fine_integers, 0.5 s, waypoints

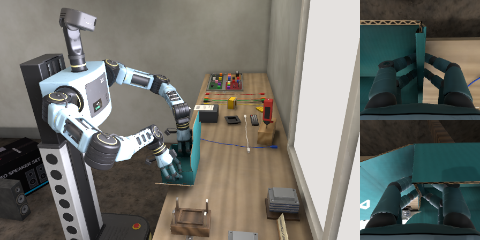R 452 -100 34, 44 0 -90, 2 100 1, 0, tips 18 -2 129, 19 11 129, -19 6 126, -19 -7 126. L 461 104 30, 7 0 -100, 2 100 0, 3, tips 19 10 126, 19 -9 126, -19 -9 126, -19 10 127. Base. Camera 686 -1113 776, -18 89 -42, 98 17 -6
45214,-10007,3436,233,26865,68,0,1837,-233,12937,1857,1101,12949,-1857,637,12620,-1857,-718,12639,46149,10439,2995,334,30745,31,308,1863,1012,12610,1857,-916,12586,-1857,-880,12629,-1857,1018,12725,0,0,0

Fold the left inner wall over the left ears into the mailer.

45278,-10058,3148,238,26918,9,0,1927,991,12273,1857,-551,12178,-1857,-446,12089,-1857,363,12120,46206,10664,2524,362,30763,35,19,1863,-456,11829,1857,1211,11369,-1857,1541,11114,-1857,-1852,10734,-12,-11,3
